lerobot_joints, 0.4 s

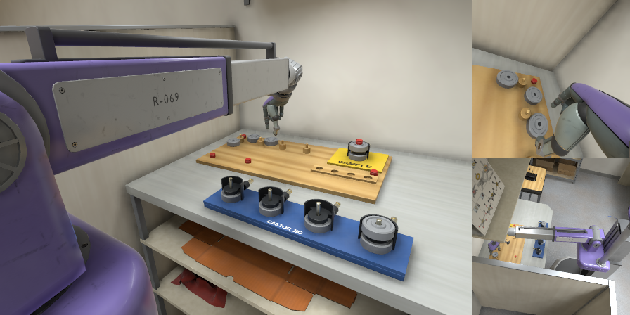R joints -5 86 282 28 -61 -52, 872 164 70, 0 0 -100, 66 75 0, 37, tips 15 9 122, 15 86 123, 6 36 87, -8 31 78, -18 32 70. Torso joints 598. Base. Camera 28 -292 365, 75 54 -39, 57 -82 -7
{"j1.pos": -5.2, "j2.pos": 86.4, "j3.pos": 282.4, "j4.pos": 28.3, "j5.pos": -60.7, "j6.pos": -51.9, "grip.pos": 40, "thumb_x.pos": 14.7, "thumb_y.pos": 9.0, "thumb_z.pos": 121.8, "index_x.pos": 14.8, "index_y.pos": 85.9, "index_z.pos": 122.5, "middle_x.pos": 6.2, "middle_y.pos": 36.1, "middle_z.pos": 86.9, "ring_x.pos": -8.5, "ring_y.pos": 31.4, "ring_z.pos": 78.2, "little_x.pos": -18.2, "little_y.pos": 32.4, "little_z.pos": 70.2, "t1.pos": 598.3, "forward.pos": 0.0, "left.pos": 0.0, "turn_left.pos": 0.0}

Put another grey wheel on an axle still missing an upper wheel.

{"j1.pos": -5.3, "j2.pos": 84.0, "j3.pos": 285.4, "j4.pos": 29.0, "j5.pos": -58.5, "j6.pos": -53.2, "grip.pos": 37, "thumb_x.pos": 14.7, "thumb_y.pos": 10.0, "thumb_z.pos": 121.8, "index_x.pos": 14.8, "index_y.pos": 79.9, "index_z.pos": 122.5, "middle_x.pos": 6.3, "middle_y.pos": 35.8, "middle_z.pos": 86.8, "ring_x.pos": -8.6, "ring_y.pos": 30.9, "ring_z.pos": 77.0, "little_x.pos": -17.9, "little_y.pos": 32.5, "little_z.pos": 70.7, "t1.pos": 598.3, "forward.pos": -0.1, "left.pos": 0.1, "turn_left.pos": 0.0}
